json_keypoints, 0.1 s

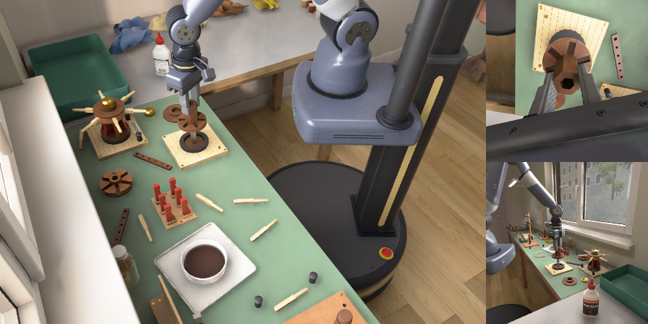R 446 101 146, 0 0 -100, 50 87 0, 30. Base. Camera 302 968 833, 1 -70 -72, -100 -2 1
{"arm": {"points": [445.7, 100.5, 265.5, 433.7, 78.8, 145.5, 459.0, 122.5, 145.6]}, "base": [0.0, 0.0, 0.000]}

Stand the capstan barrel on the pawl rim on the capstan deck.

{"arm": {"points": [446.0, 100.2, 232.9, 441.6, 91.5, 112.9, 451.7, 109.0, 113.0]}, "base": [0.0, 0.1, 0.000]}
